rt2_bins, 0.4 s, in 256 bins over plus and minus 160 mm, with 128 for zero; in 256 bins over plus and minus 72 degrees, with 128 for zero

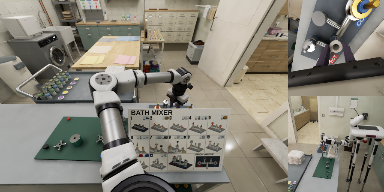R 719 -186 956, -1 0 -100, -76 -65 1, 34. Base. Camera 254 0 1462, 75 0 -66, 0 -100 0

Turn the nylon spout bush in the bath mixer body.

0 127 127 128 128 128 135 190 128 128 128
